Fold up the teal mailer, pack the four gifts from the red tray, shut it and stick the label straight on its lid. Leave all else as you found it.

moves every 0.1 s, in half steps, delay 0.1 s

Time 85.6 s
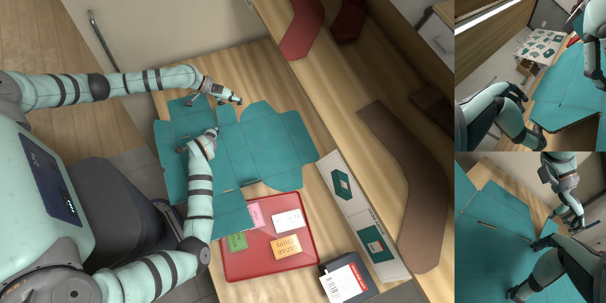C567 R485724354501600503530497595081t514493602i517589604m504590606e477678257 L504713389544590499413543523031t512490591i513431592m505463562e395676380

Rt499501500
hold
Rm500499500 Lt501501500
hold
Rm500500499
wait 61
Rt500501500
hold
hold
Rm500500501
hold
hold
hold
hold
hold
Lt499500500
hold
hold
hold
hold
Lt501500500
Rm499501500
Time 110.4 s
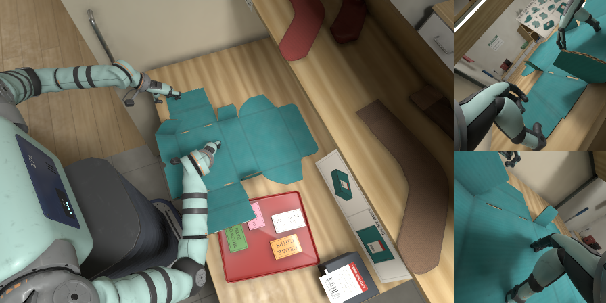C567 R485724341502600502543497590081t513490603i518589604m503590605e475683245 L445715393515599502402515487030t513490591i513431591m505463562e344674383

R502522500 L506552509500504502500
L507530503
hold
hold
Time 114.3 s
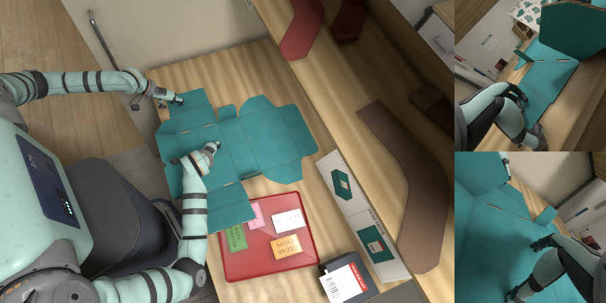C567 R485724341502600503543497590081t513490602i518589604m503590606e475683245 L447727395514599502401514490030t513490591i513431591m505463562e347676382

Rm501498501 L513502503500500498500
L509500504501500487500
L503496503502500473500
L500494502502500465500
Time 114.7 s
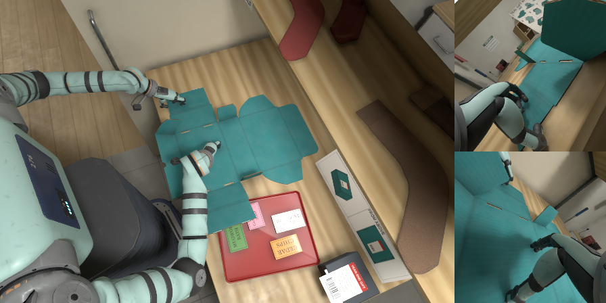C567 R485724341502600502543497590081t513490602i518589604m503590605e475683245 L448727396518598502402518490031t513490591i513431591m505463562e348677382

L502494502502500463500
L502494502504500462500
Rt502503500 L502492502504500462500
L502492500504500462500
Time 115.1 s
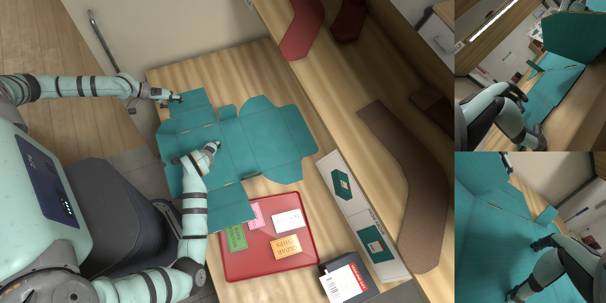C567 R485724341502600502544497590081t513491602i518589604m503590605e475683246 L448724396543590505410543491031t513491591i513431591m505463562e341676379

L500492502504500462500
L498490502502500465500
Rm501496502 L500486502502500465500t501498500
L504476499503500475500
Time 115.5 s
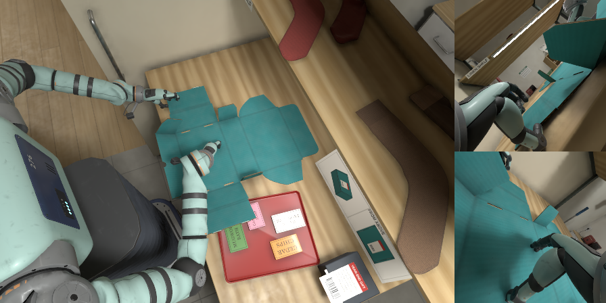C567 R485724341502600502544497590081t513491602i518589604m503591605e475683246 L448721396565576507425565492031t513490591i513431591m505463562e339668386

L505468497501500487500
Rm501496502 L509464494e493490504
L512462491e492492502
Rm501495502 L514462489504502501500t500498499e488500492
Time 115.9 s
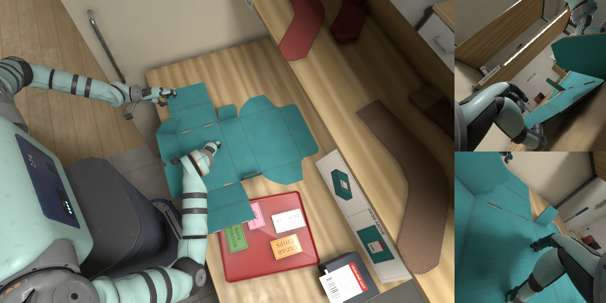C567 R485724341502600502544497590081t513491602i518589604m503591605e475683245 L448715395573568508433574493030t513490591i513431591m505463562e338667387

L515464484507504505500t500498499e486510485
L518464478510508508500
Rm502495502 L520462471515512513500
L525460466518516518500
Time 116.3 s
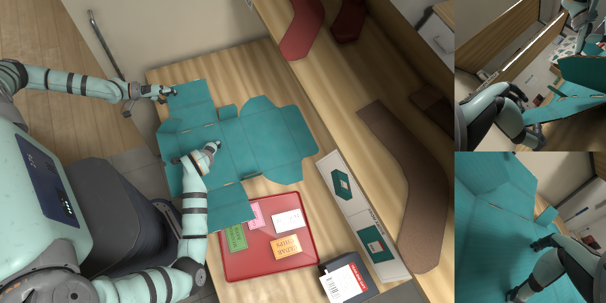C567 R485724341502600502544497590081t513491602i518589604m503591605e475683246 L450708392571570509430571499030t512489591i513431591m505463562e335668384

Rm502494502 L525464464519518520500
L524468462519518522500
Rm502494502 L524472460520518524500t501500500
L524478458520516524500t500501500e539518500
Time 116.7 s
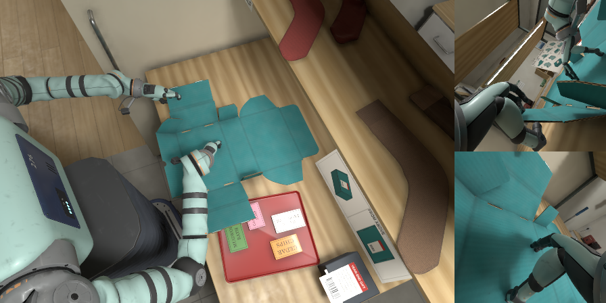C567 R485724341502600502544497590081t514491602i518589604m503591605e475683246 L454700384561579512421558519029t513489590i513431591m505463562e338677376

L523482456520516524500e544514507
Rm502494502 L524484452522516524500t500501500
Rt502504501m502493502 L524488452522514524500
L522494458517512521500
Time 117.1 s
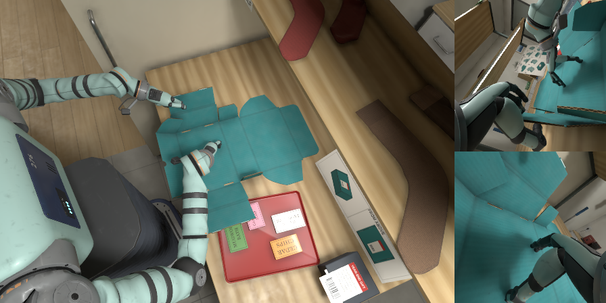C567 R485724341502600502544497590081t514490602i518589604m503591605e475683246 L458697374547586519415539537030t513490591i513431591m505463562e347680377

L514498470512508516500
Rt501504501 L500508510497500505500
Rm502493502 L486518550479490496500
L479524570472486494500
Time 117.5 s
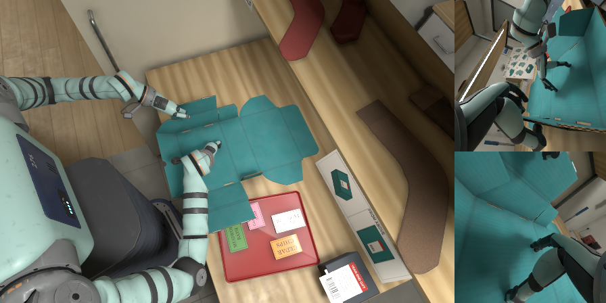C567 R485724341502600502544497590081t514490602i518589604m504590605e475683246 L460697369539589523414527543030t513490591i513431591m505463562e354680380

L475522571474486491500t501500500e456482506
L463514555478488495500e451480501
L454500531485492499500e447472503
Rt501504500m502493502 L477476499488496509500
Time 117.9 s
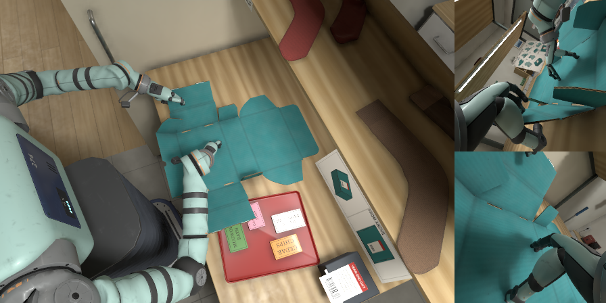C567 R485724341502600502544497590081t514490602i518589604m504590605e475683246 L454701383542590509412538528030t513490591i513431591m505463562e344675382

L510456469486500519500
Rt501503500m502492502 L533442456483500526500
L539440455483500526500
L527460472489502517500
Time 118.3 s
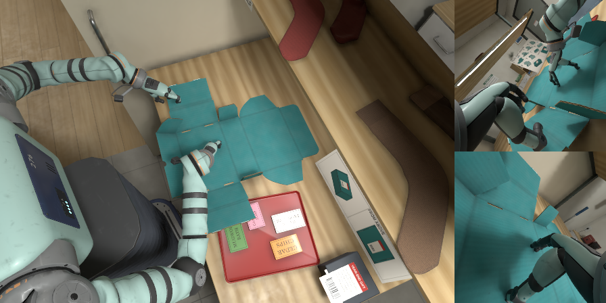C567 R485724341502600502544497590081t514491602i518589604m503591605e475683246 L453693378531595500407530523030t513490591i513431591m505463562e347670388

L510486490495502507500
Rt500504501m501492503
hold
Rt500505501m501491503 L502498502
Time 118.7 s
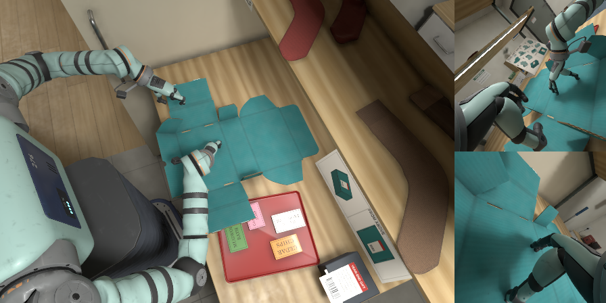C567 R485724341502600502544497590081t514490602i518589604m504590605e475683246 L455689373523597495405524522030t513490591i513431591m505463562e354667392

hold
hold
L504498501
hold
hold
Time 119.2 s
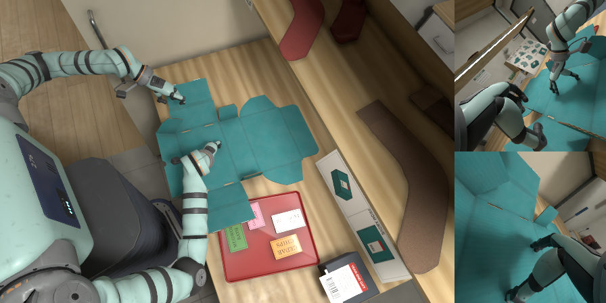C567 R485724341502600502544497590081t514491602i518589604m503591605e475683246 L456688373523597495406524522030t513490591i513431591m505463562e354667392

hold
Rm502490502
hold
Rt500504501
L502500500t499500500
Lt500500501i500499502m500500501
Rm502490502 Lt501504507i500494508m499499511
Lt502510512i502487513m498486531
Lt500517511i503483510m498466540
Lt499517506i505487504m499454530
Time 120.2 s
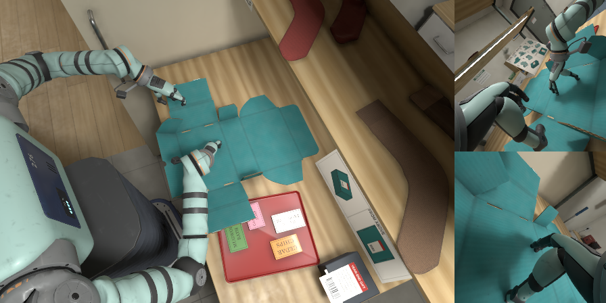C567 R485724341502600502544497590081t514490602i518589604m503590605e475683246 L456688373523597495406524522038t514494597i513424600m504462574e354668392

Rt499505501 Lt500511502m500459514
Lt499505500i502498500m500477502
Lm500488500
Rt499504500m502490503 Lm500495500
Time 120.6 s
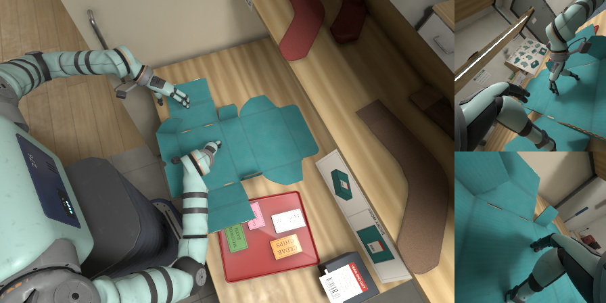C567 R485724341502600502544497590081t514490602i518589604m503590605e475683246 L456688373523597495406524522081t514510603i518411604m503415605e354668392

hold
hold
hold
hold
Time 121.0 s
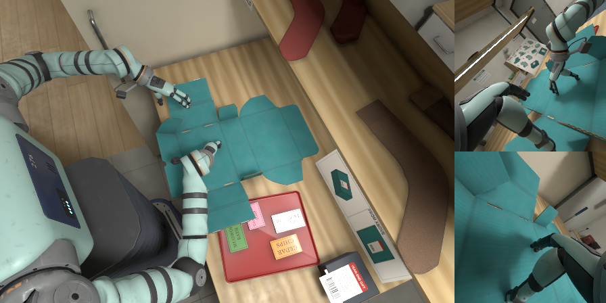C567 R485724341502600503544497590081t513490602i518589604m503590605e475683246 L456688373523597495406524522081t513510603i518411604m503410605e354668392

hold
Rt499504501
Rm502489502
Rt499505501
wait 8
Rt498505501
Rm502489502
hold
hold
hold
L504498501500502500500i500501501m500501500
L522498505503512495500t500494501i500510501m500506500
L539500510506524490500t500489501i500515501m500512500
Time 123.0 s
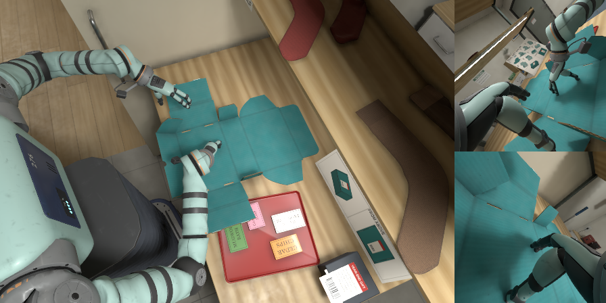C567 R485724341502600502544497590081t513490602i518589604m503590605e475683246 L456688373524597495406524524081t513510603i518411604m503411605e354667392

L545502510506530489500t500488501m500512500
Rt498504500 L546502512506530490500t500488500i500510500m500512500
L546500512508530490500t500488500i500512500m500512500
Rm502489503 L545500510508530488500t500488500i500512500m500512500e547506498
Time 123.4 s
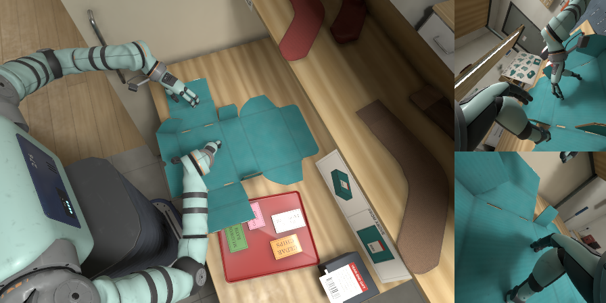C567 R485724341502600502544497590081t513490602i518589604m503590605e475683246 L466689376530595493416530545057t513496605i517428605m503425605e362667394

L543500511508530488500t500488500i500511500m500512500e550508495
L546502512508530490500t500489500i500505500m500512500
L548506512510530490500t500490500i500505500m500506500
Rt498505501 L548508512512528491500t500497500i500504500m500506500
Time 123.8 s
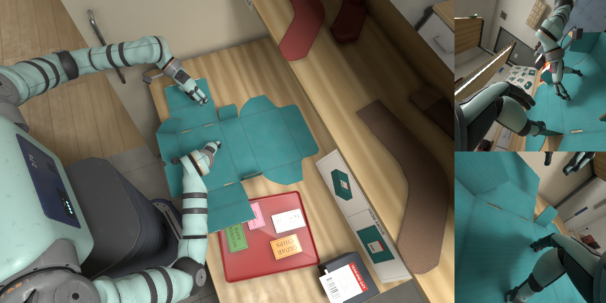C567 R485724341502600503544497590081t513490602i518589604m503590605e475683246 L476689378536593491432533565031t513483605i517440606m503439606e374667394

Rm502488502 L550512512515526493500t500497500
L550516512519526494500t500494499i500505499m500504499
L550518512521526495500t500498500i500501500m500501500
L552522511522524497500
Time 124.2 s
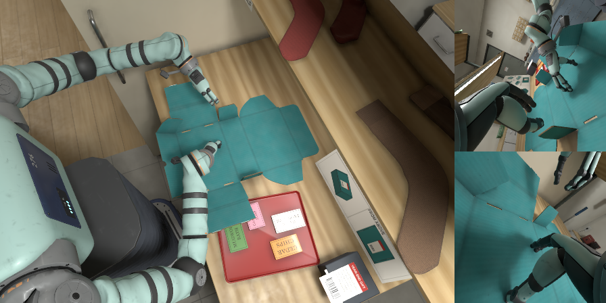C567 R485724342502600503544497590081t513490602i518589604m503590605e475683246 L487693381540592494449528582020t513477604i517445605m503444605e388666392

L552524511522524497500
L551524509522522497500
L547526510520520498500
L539530510518516498500
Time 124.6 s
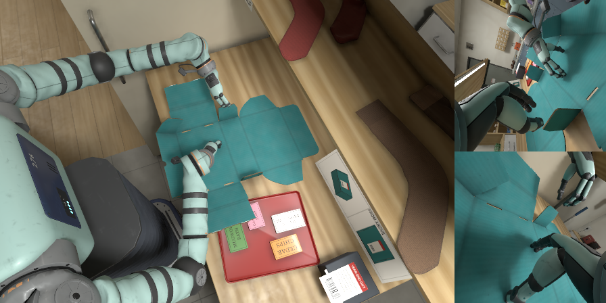C567 R485724342502600503544497590081t513490602i518589604m503589605e475683246 L498698383541591501466515593021t513478605i517444605m503444606e403662388

L528536508512510497500
L520540506506504499500
Rt497505501 L513542505
Rm502489503 L511540504502500500500t500497500i500503500m500503500
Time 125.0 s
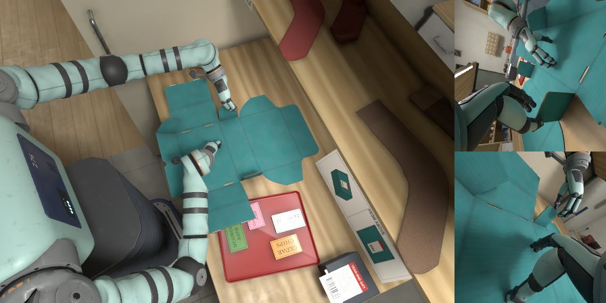C567 R485724342502600503544497590081t513490602i518589604m504589605e475683246 L504707385543590504473509596021t513478605i517444605m503444606e414659382

L506524501t500495500i500506500m500506500
L502508498
Rm502490502 L501500496t500495500i500506500m500506500
L502498498t500495500i500506500m500506500
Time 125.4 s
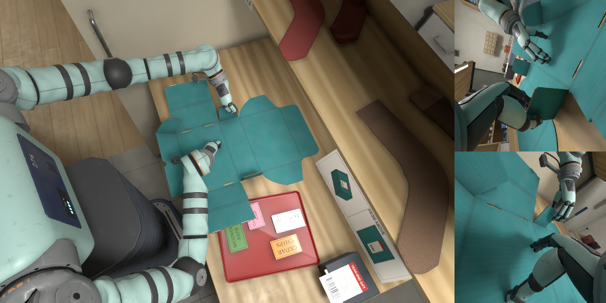C567 R485724342502600503544497590081t513490602i518589604m504589606e475683246 L505712385543590505473508596012t513474605i517449606m503449606e417659379

L502498498t500495500i500506500m500506500
Rt497504500 L502498498t500495500i500506500m500506500
L501498496t500495500i500505500m500505500
R497520497 L501498496m500502499
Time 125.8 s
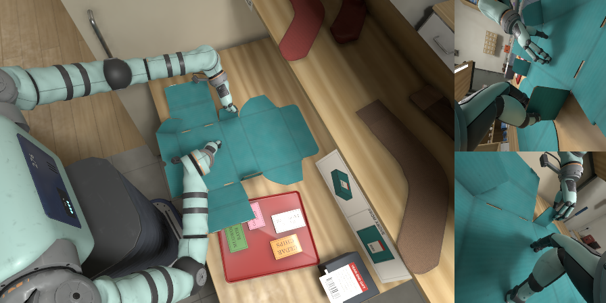C567 R485724342502600503544497590081t513490602i518589604m504589605e475683246 L505711384543590505473508596001t513469605i518455606m503455606e417659379

R500504498497500503500 L502500498t501485494i499510495m500505497
R500488498497502503500 L502500498t503472485i498518490m501509494
R498482502497500503500t499501501 L498498502500498500500t505464477i498524485m501512492
R495484507498496500500t501497501m499501500 L492496508500496500500
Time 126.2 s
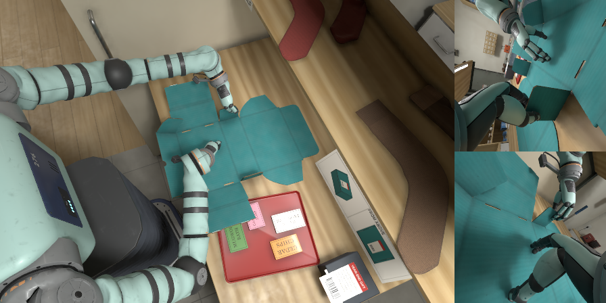C567 R485723342501600501545498589079t511494602i518589604m505581607e475683246 L505712384543590505473508596000t513467604i518457605m504457605e417660379

R495488513500492500500t502496501m498508499 L485496516500492500500i497524486m500513493
R496494521500490500500m498509498 L481496525500490500500t505466479
R497498525500488500500 L479496533500488500500
R498498527500486500500 L479498535500486500500
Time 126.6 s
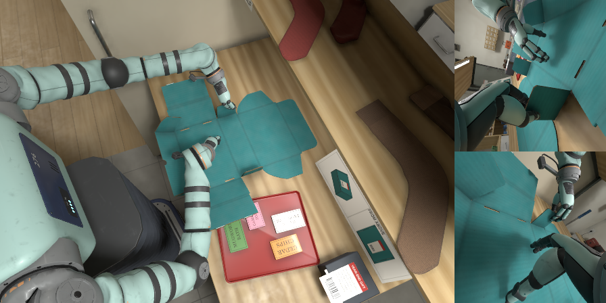C567 R485721345501600501540499592081t512490603i518589604m504588606e476682249 L503712389542590507467508594000t513466604i518457605m504457605e413661382

R500496527500486500500 L479498533500488500500
R499496523500488500500 L479498527500490500500
R499502515500492500500 L486496519502492500500
R498508509500496500500 L490496510502494500500
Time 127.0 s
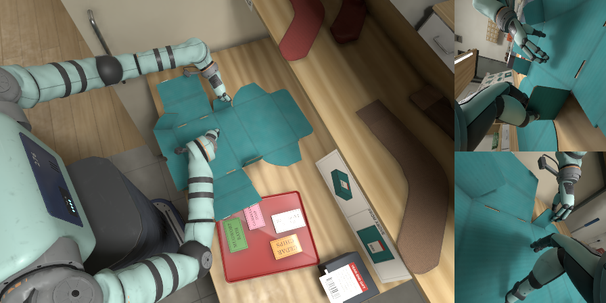C567 R485721351501600501531499595081t512490603i518589604m503589605e478679254 L498712396541590511459508591000t513466604i518457605m504457605e408662385

R499512504 L495496503500496500500
R498516500
R499518496
R499520496
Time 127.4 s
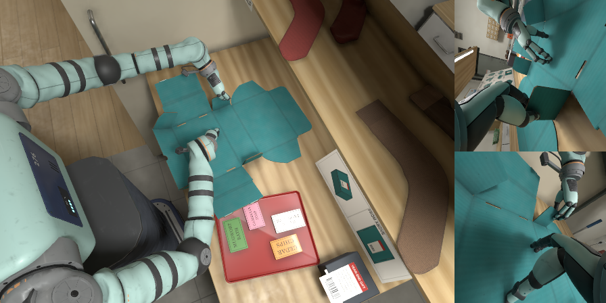C567 R485724353501600501530498595081t512490603i518589604m503589605e478678256 L498712397541590512457508590000t513466604i518457605m504457605e406663385

R499520496
hold
Rt501500500m501500502
R501520496
